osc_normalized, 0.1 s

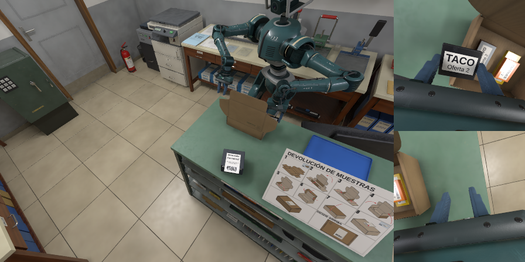R 490 81 991, 30 17 -94, 52 -86 1, 36. L 319 423 968, 14 11 -98, 66 -75 1, 69. Base. Camera 936 984 1786, -16 -62 -76, -93 36 -10

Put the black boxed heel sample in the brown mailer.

[0.000, 0.000, 0.000, 0.000, 0.000, 0.000, 0.34, 0.051, -0.076, -0.013, -0.002, -0.012, -0.103, -0.22, 0.000, 0.000, 0.000]
